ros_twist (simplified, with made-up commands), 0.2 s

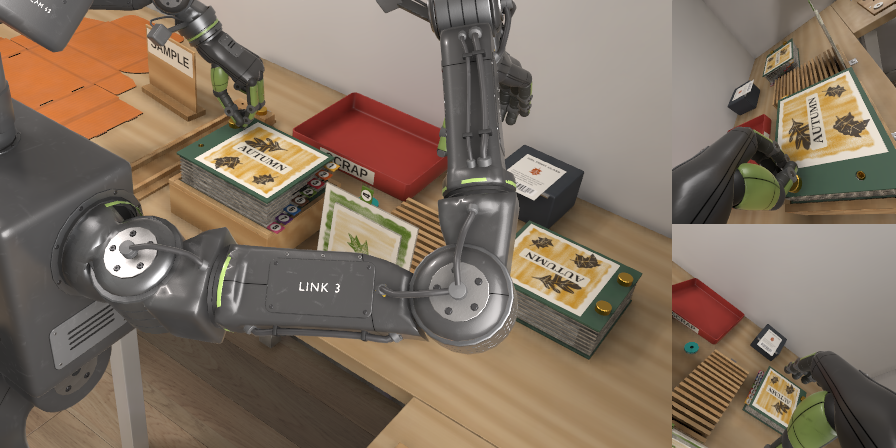R 448 -356 1104, 0 1 -100, 100 -1 0, 96, tips 15 -12 123, 21 106 124, 4 106 125, -13 107 122, -28 104 102. L 508 77 915, 1 -1 -100, -36 93 -1, 0, tips 31 -57 114, 23 -60 125, 5 -46 118, -10 -43 56, -22 -42 51. Base. Camera -381 -715 1632, 66 43 -62, 59 -80 7

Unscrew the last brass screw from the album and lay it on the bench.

right_twist: {linear: {x: 0.001, y: 0.000, z: 0.000}, angular: {x: 0.00, y: 0.00, z: 0.00}}
right_gripper: {position: 0.096}
right_thumb: {thumb_x: 0.000, thumb_y: 0.000, thumb_z: 0.000}
right_index: {index_x: 0.000, index_y: 0.000, index_z: 0.000}
right_middle: {middle_x: 0.000, middle_y: 0.000, middle_z: 0.000}
right_ring: {ring_x: 0.000, ring_y: 0.000, ring_z: 0.000}
right_little: {little_x: 0.000, little_y: 0.000, little_z: 0.000}
left_twist: {linear: {x: -0.001, y: -0.003, z: -0.001}, angular: {x: 0.00, y: 0.01, z: 0.49}}
left_gripper: {position: 0.000}
left_thumb: {thumb_x: -0.020, thumb_y: 0.010, thumb_z: 0.009}
left_index: {index_x: 0.006, index_y: -0.009, index_z: 0.005}
left_middle: {middle_x: -0.004, middle_y: 0.015, middle_z: -0.006}
left_ring: {ring_x: 0.000, ring_y: 0.000, ring_z: 0.000}
left_little: {little_x: 0.000, little_y: 0.000, little_z: 0.000}
cmd_vel: {linear: {x: 0.000, y: 0.000}, angular: {z: 0.00}}
